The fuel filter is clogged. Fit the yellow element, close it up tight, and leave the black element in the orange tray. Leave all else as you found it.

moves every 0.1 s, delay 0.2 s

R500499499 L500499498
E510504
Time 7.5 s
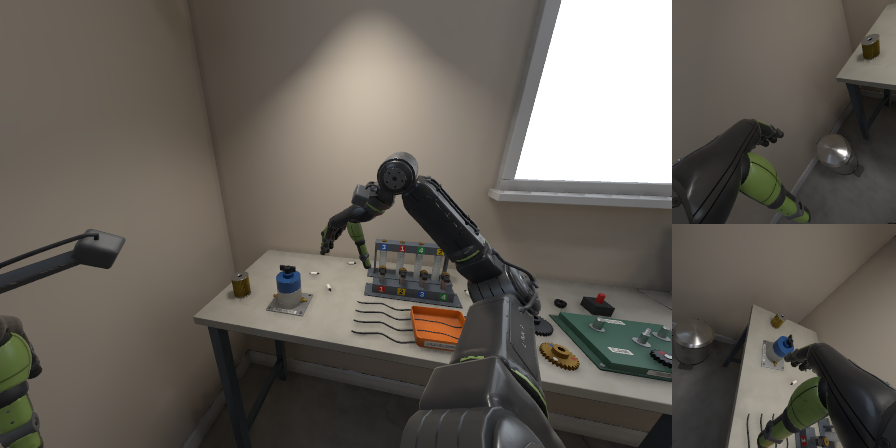C521 R505562364500600500419500559096t515488623i521606624m504606625r487607622l472604602e576566334 L420564287500600500581500441096t515512623i521394624m504394625r487393622l472396602e397529208 E446520

E534514
R500498498 L500499499 E567529
E599542
E621552
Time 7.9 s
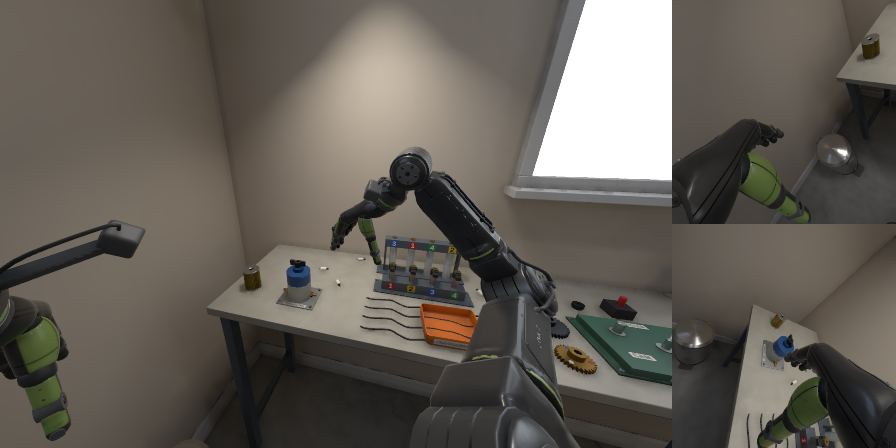C523 R522560363500600500427500568096t515488623i521606624m504606625r487607622l472604602e589564324 L428562296500600500573500432096t515512623i521394624m504394625r487393622l472396602e396528221 E453522

E628554
E618550
E592539
E557525
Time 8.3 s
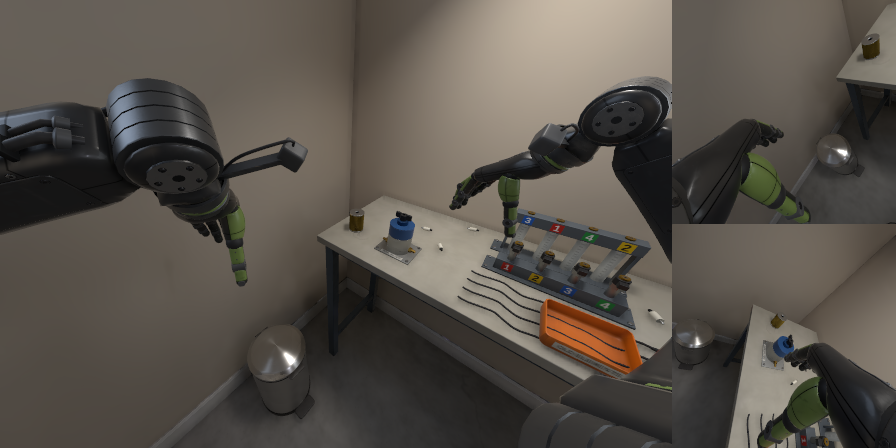C536 R587555334500600500471500596096t515488623i521606624m504606625r487607622l472604602e627559268 L473557323500600500530500405096t515512623i521394624m504394625r487393622l472396602e408522274 E483535

hold
hold
hold
hold
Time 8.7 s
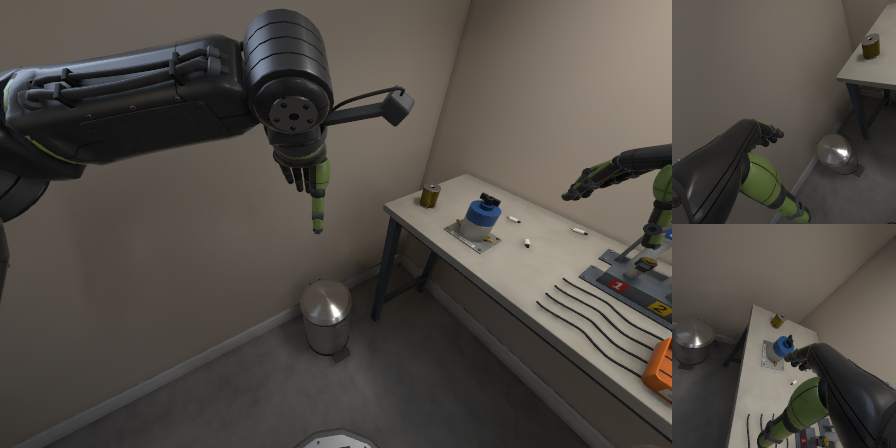C541 R607553316500600500490500599096t515488623i521606624m504606625r487607622l472604602e632557243 L492555327500600500511500401096t515512623i521394624m504394625r487393622l472396602e419520292 E494540

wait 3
Rr500499500
Ri501500500m501500500r500480501l501492504
Ri502500500m502500500r501448487l503463506
Ri502500500r502438457l507439486
Rr502459447l506447460
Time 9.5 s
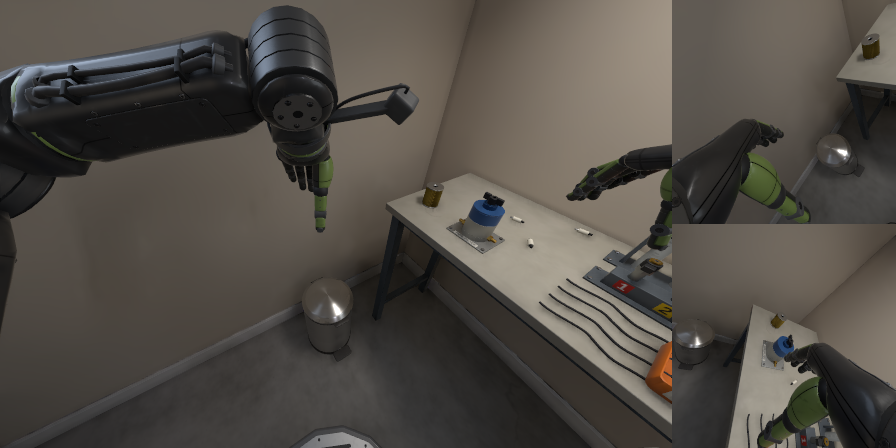C541 R607553316500600500490500600096t515488623i522605624m505606625r488582621l473591608e632557243 L492555328500600500510500401096t515512623i521394624m504394625r487393622l472396602e419520292 E494540

Rr502486461l505474456
Rr501498487l501496474
Rr500500498l500500491
Rr500500498l500500498
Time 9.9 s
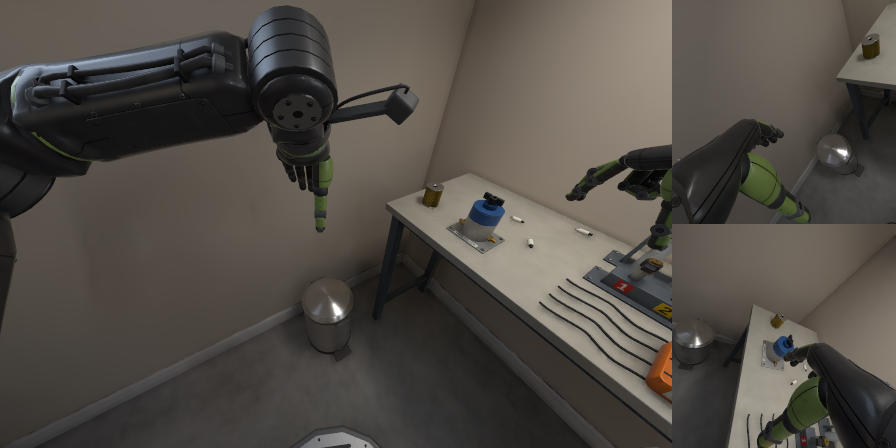C541 R607553316500600500490500600096t515488623i523606624m506606625r490540569l479539565e632557243 L492555328500600500510500401096t515512623i521394624m504394625r487393622l472396602e419520292 E494540

Rr500501497l500500498 Lr500502500
Rr500500498l500500498 Li501500500m501500500r500520501l501508504
Rr500500499 Li502500500r501552487l503537506
Rr500500499l500500498 Li502500500m502500500r502562457l507561486
Lr502541447l506553460
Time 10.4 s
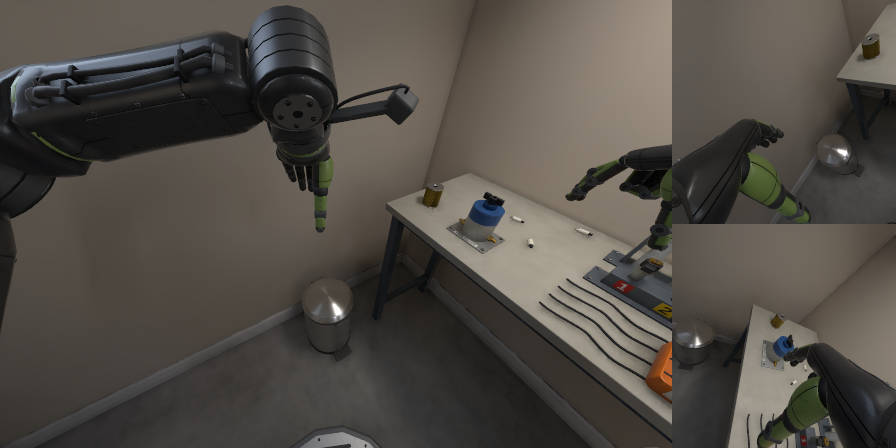C541 R607553316500600500490500600096t515488623i523606624m506606625r490540567l479539561e632557243 L492555328500600500510500401096t515512623i522395624m504394625r488406623l472401605e419520292 E494540

Lr502514461l505526456
Lr501501487l501504474
Lr500500498l500500492
L497499499t500499500i500502501r500500497l500500495
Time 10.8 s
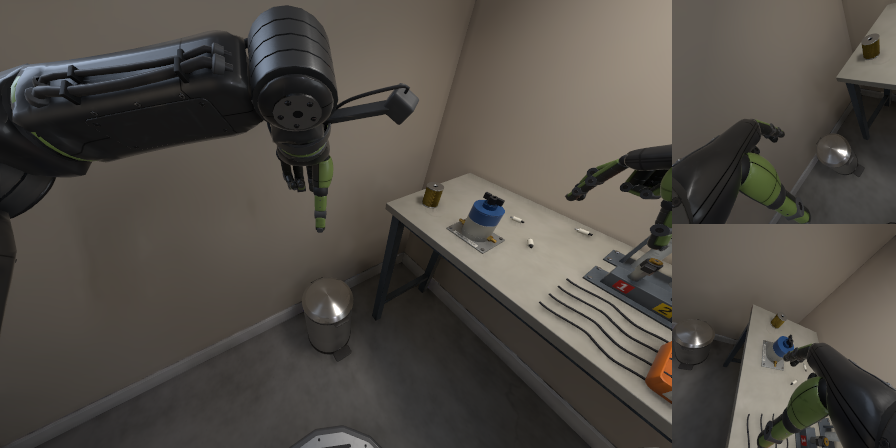C541 R607553316500600500490500600096t515488623i523606624m506606625r490540566l478539560e632557243 L492555328500600500510500401096t515512623i523394624m506394625r490460569l479462567e419520292 E494540

L486501501500502500500t500495502i500504502m500503501
L472503503500503500500t500499500i501501501m501500500
L458504504500504500500m500501500
L451505505500505500500
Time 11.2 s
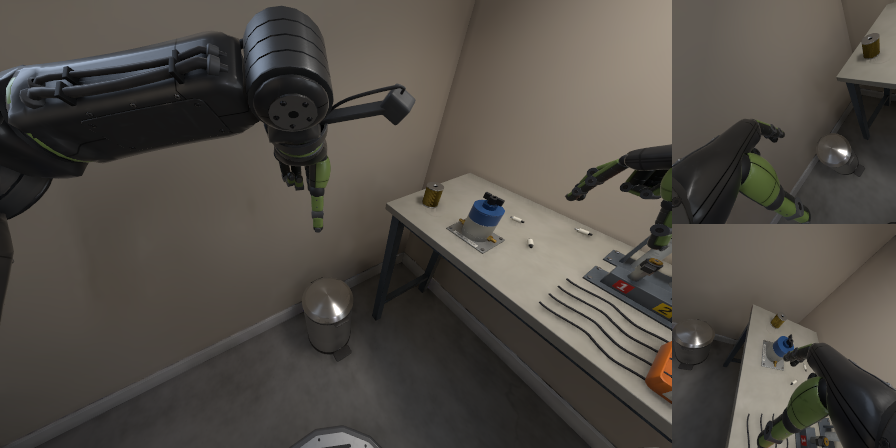C541 R607553316500600500490500600096t515488623i523606624m506606625r490540566l478539560e632557243 L489555328500600500508500400096t515509624i523397625m506395626r490460566l479461560e413522291 E494540

L448505506500505500500i500499500
L449505506500506500500e458517475
L449505506500506500500e461516472
L449505506500505500500
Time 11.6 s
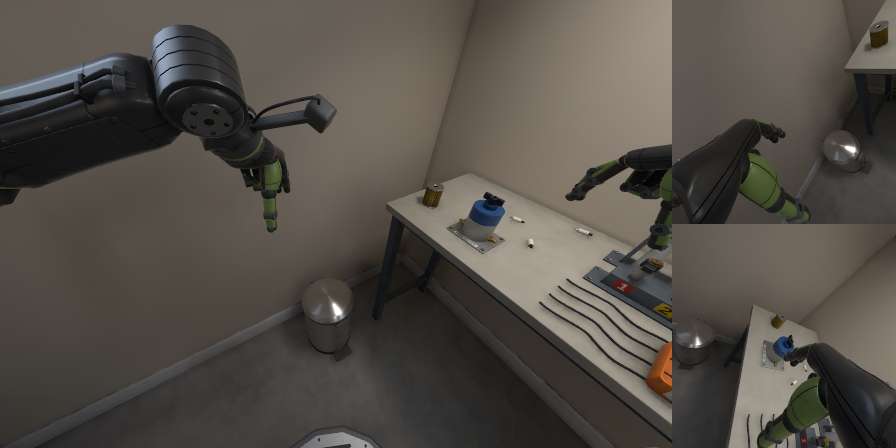C541 R607553316500600500490500600096t515488623i523606624m506606625r490540566l478539560e633557243 L468558331500600500501500400096t515511623i524396625m506395625r490460566l479461560e395530282 E494540

L448505506500505500500
L448505506500505500500
R499499499 L448506506500505500500
L450505506500505500500
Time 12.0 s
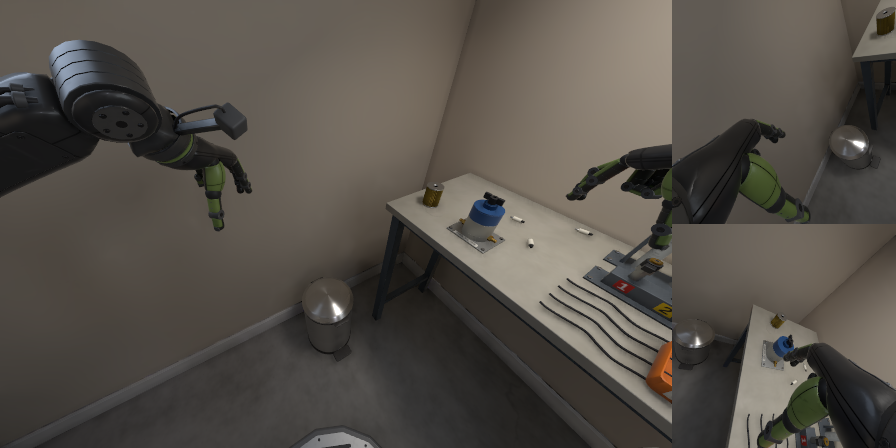C541 R607552316500600500490500600096t515488623i523606624m506606625r490540566l478539560e633557243 L446560334500600500493500400096t515511623i524396625m506395625r490460566l479461560e381538270 E494540

L458504505500505500500
L469503503500504500500e490505483
L483501502
hold
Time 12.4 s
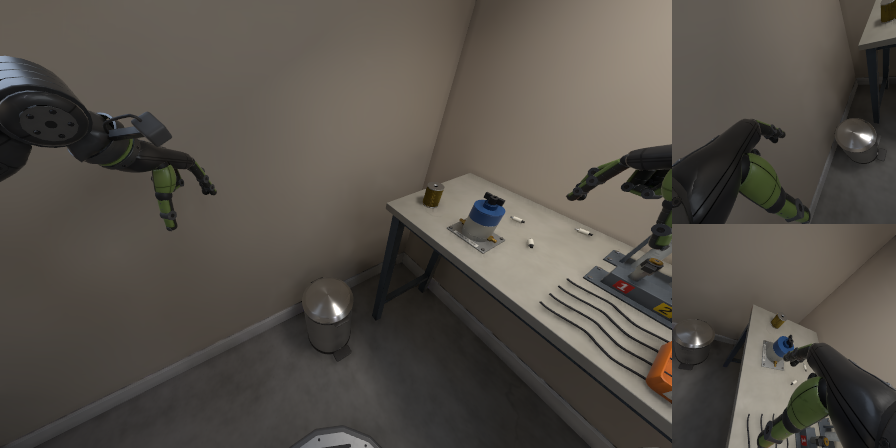C541 R608552316500600500490500600096t515488623i523606624m506606625r490540566l478539560e633557243 L427563337501600500485500401096t515511623i524396625m506395625r490460566l479461560e374543260 E494540

hold
hold
hold
hold
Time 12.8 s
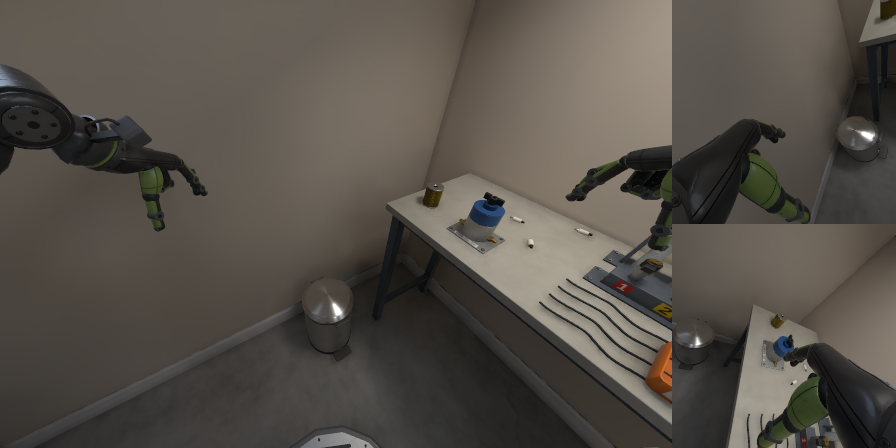C541 R607553316500600500490500600096t515488623i523606624m506606625r490540566l478539560e633557242 L425563337501600500485500401096t515511623i524396625m506395625r490460566l479461560e374543260 E494540

hold
L499498498
hold
hold
hold
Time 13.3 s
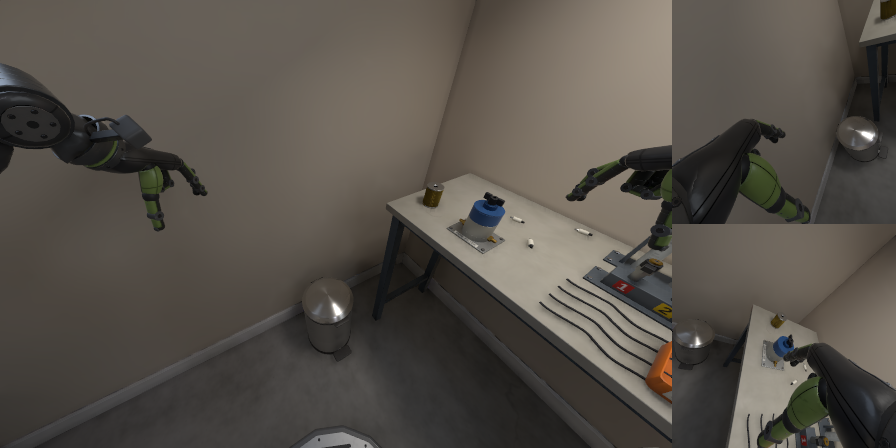C541 R607553316500600500490500600096t515488623i523606624m506606625r490540566l478539560e633557242 L425563337500600500485500401096t515511623i524396625m506395625r490460566l479461560e374543260 E494540

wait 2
R500500500500501501500
R500501500500502502500
R501502501500502503500
R501502501500502504500
R501503502500503504500
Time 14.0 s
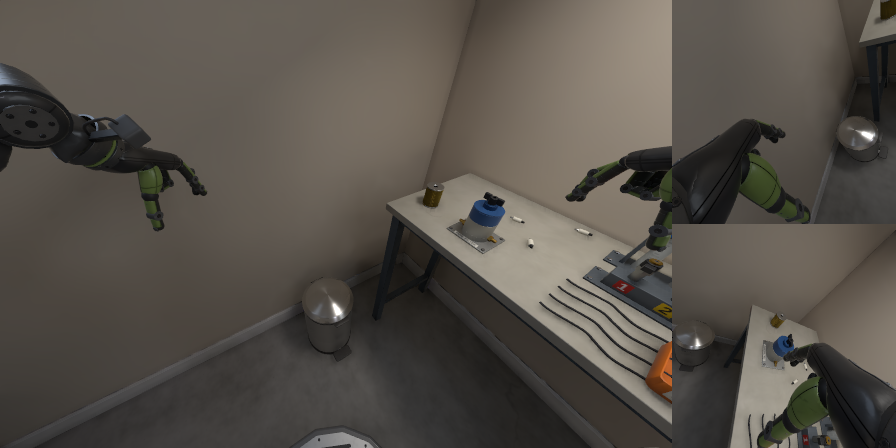C541 R608553316497600500492499600096t515488623i523606624m506606625r490540566l478539560e633557242 L425563337500600500485500401096t515511623i524396625m506395625r490460566l479461560e374543260 E494540

R501505502500504505500e499507499
R501505503500504506500e499509500
R501505504500505507500e499509501
R501506505500505508500e499509500
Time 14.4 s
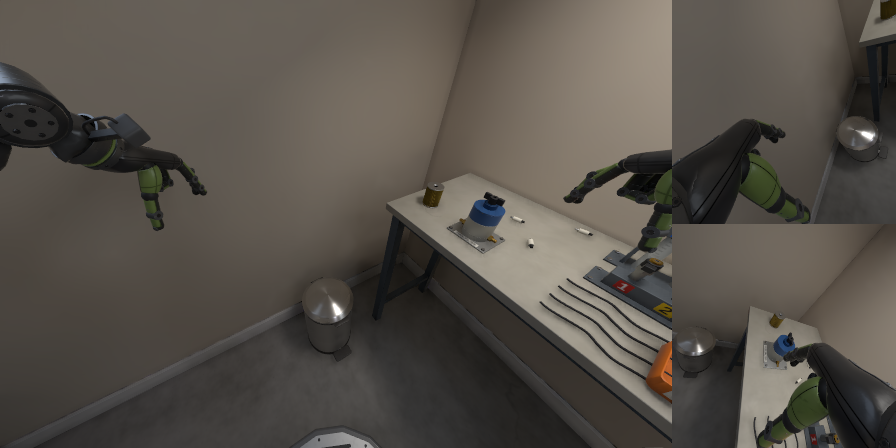C541 R608555317489599501498499600096t515488623i523606624m506606625r490540566l478539560e633560242 L425562337500600500485500401096t515511623i524396625m506395625r490460566l479461560e374543260 E494540

R500509505500505508500e499510500
R499509506500505509500e499511500
R498510507500506510500e499511500
R497510509499506511500e498512503
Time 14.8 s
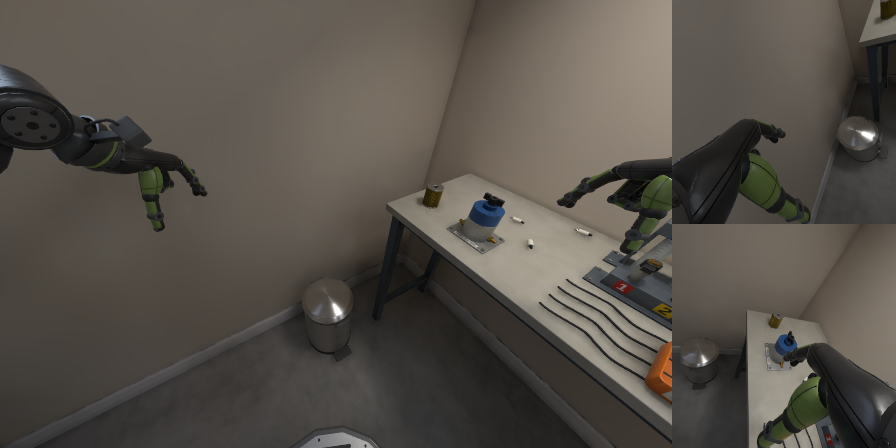C541 R608560320477597502505500600096t515488623i523606624m506606625r490540566l478539560e632564242 L424563337500600500485500401096t515511623i524396625m506395625r490460566l479461560e374543260 E494540

R495511510499505512500e497515506
R493510512499505512500e497514506
R491512514499505512500e497514507
R488511515499504512500e496514509
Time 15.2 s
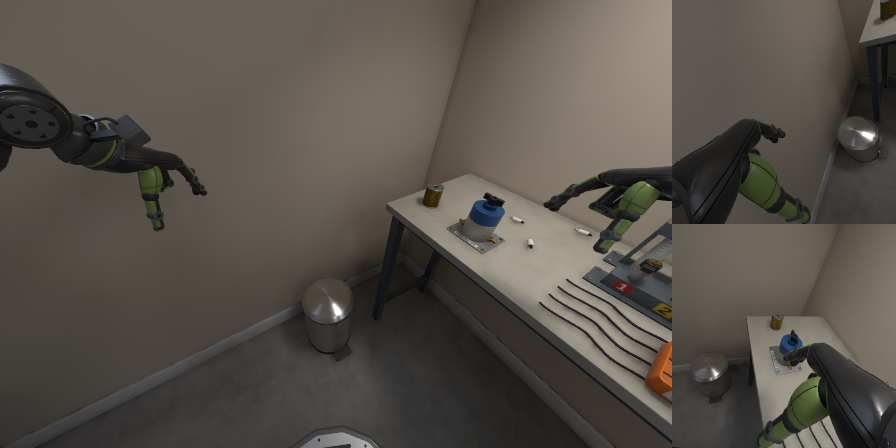C541 R606565325460592502513503599096t515488623i523606624m506606625r490540566l478539560e631570243 L425563337500600500485500401096t515511623i524396625m506395625r490460566l479461560e374543260 E494540

R486511516498504513500e495515512
R483510518498504513500e495514512
R479510520498503513500e494514515
R476508520498502513500e493513518
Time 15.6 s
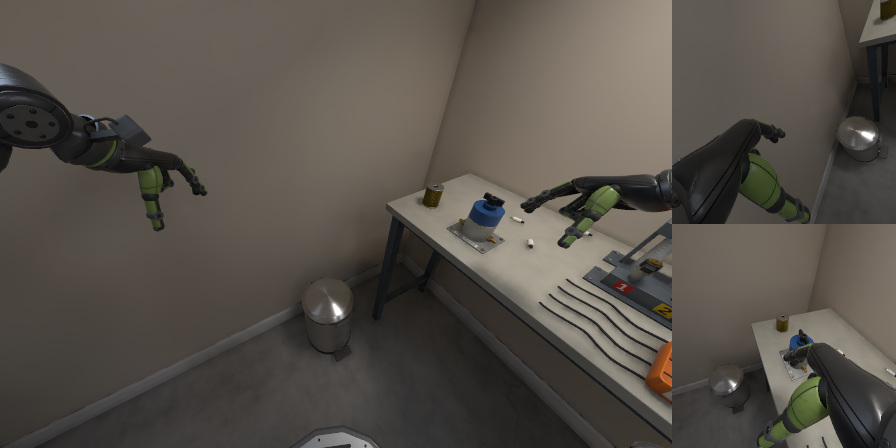C541 R599569332444583503518509598096t515488623i523606624m506606625r490540566l478539560e630576248 L425563337500600500485500401096t515511623i524396625m506395625r490460566l479461560e374543260 E494540

R472506521497501513500e492512521
R469505521497501512500e490511524
R465504522497500511500e490509523
R462502522496499511500e489507525
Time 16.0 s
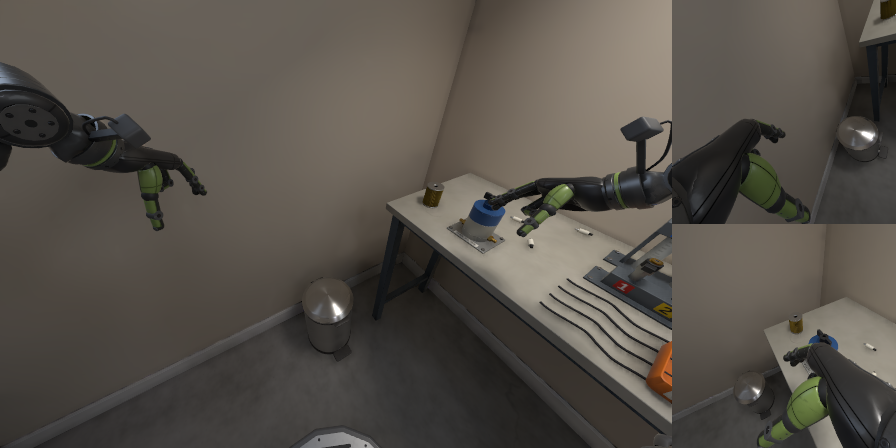C541 R587572342429570501517517597096t515488623i523606624m506606625r490540566l478539560e626580257 L425563337500600500485500401096t515511623i524396625m506395625r490460566l479461560e374543259 E494540

R458500521496498510500e487505529
R454499519496497508500e486503530
R450499517495496506500e484500532
R444500515494494505500e480499535 L500499499
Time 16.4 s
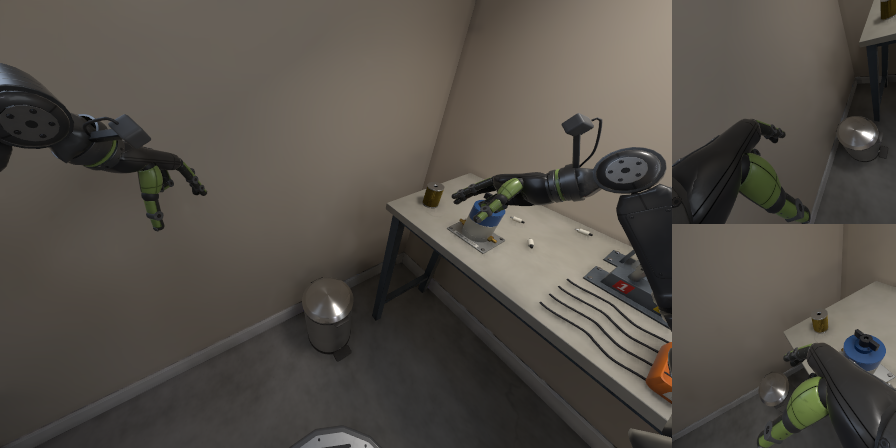C541 R569573351420559494511525596096t515488623i523606624m506606625r490540566l478539560e621582269 L425563337500600500485500401096t515511623i524396625m506395625r490460566l479461560e374543259 E494540

R437501512494492503500e476496538
R432501507494491500500e472494539
R429499502494490497500e469490540
R430498498495490494500e468484538
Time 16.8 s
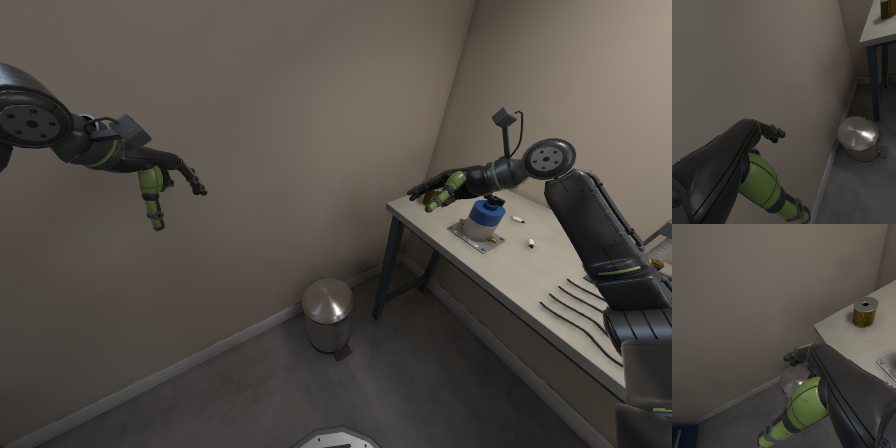C541 R542573356419555479499534594096t515488623i523606624m506606625r490540566l478539560e611581286 L425563337500600500485500401096t515511623i524396625m506395625r490460566l479461560e374543259 E494540

R433497494497491492500e467478536
R438496492499492490500e467474532
R444497490500493488500e466471529
R449497488501494486500e466468525
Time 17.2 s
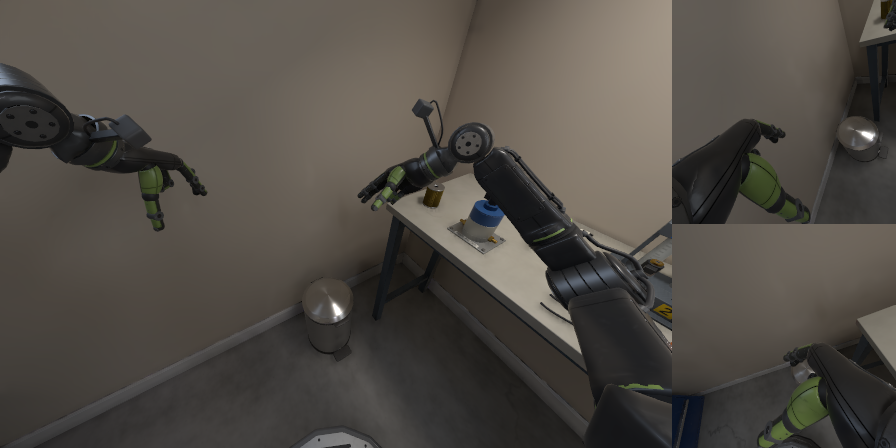C541 R514573355430562465490540591096t515488623i523606624m506606625r490540566l478539560e597572301 L425563337500600500485500401096t515511623i524396625m506395625r490460566l479461560e374543259 E494540

R455498488503495485500e466466521
R461499489505496485500e468463517
R468500490506498485500e470463512
R474500492506499484500e471464508
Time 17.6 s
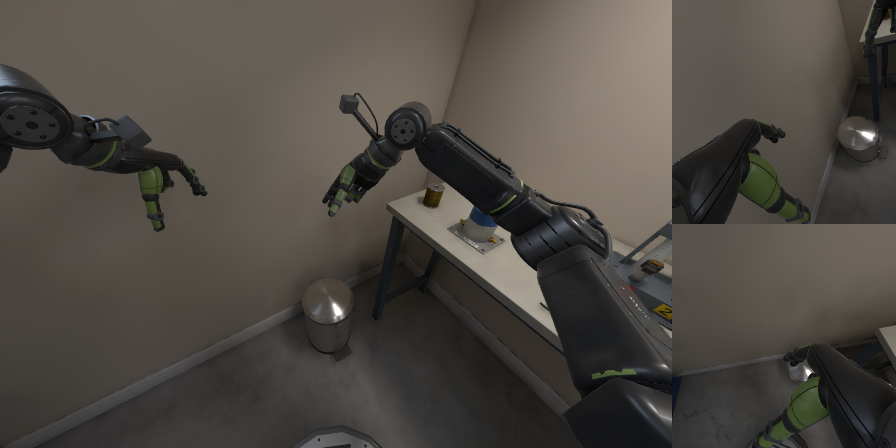C541 R494573350448577462492539592096t515488623i523606624m506606625r490540566l478539560e583557310 L425563337501600500485500401096t515511623i524396625m506395625r490460566l479461560e374543259 E494540

R479499494507500485500e472465505
R484499497508501485500e473466502
R489498498509502486500e476467499
R493497500510502487500e478469497
